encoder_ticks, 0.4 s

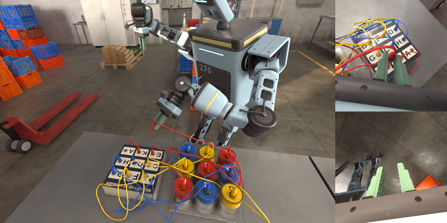R joints 143 75 -94 115 115 -115 46, 329 -386 438, 0 0 -100, 0 -100 0, 26. L joints 78 33 -66 111 29 -87 66, 572 130 253, 73 -2 -68, -2 -100 2, 12. Torso joints 491. Base. Camera 820 614 710, -44 -68 -58, -82 57 -4
3672,2896,975,3361,3357,743,2574,26,2940,2419,1298,3313,2381,1061,2796,12,491,0,0,2048

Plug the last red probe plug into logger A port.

3671,2897,974,3361,3357,744,2573,26,2967,2246,1262,3053,2335,1150,2768,0,491,0,0,2048
